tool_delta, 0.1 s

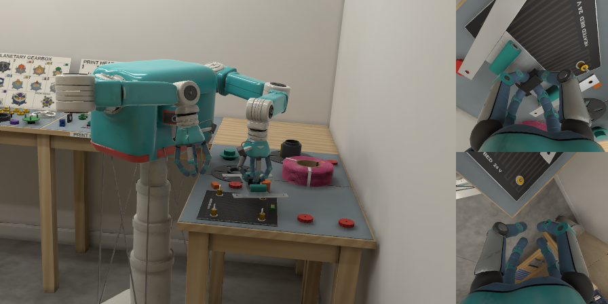R -63 455 1362, 19 97 -15, -3 -15 -99, 27, tips 0 -20 123, 20 0 123, 0 20 123, -20 0 123. L 112 516 1508, 0 100 1, -98 0 -19, 29, tips 0 21 122, 15 0 122, 0 -21 122, -10 0 122. Base. Camera 1471, 2 28 96, 100 -6 0

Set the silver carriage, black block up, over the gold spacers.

R483517499497503488501t500500500i501500500m500500500r499500500 L505533510500500523485t500470479i460500464m501539469r538500463 B500500500
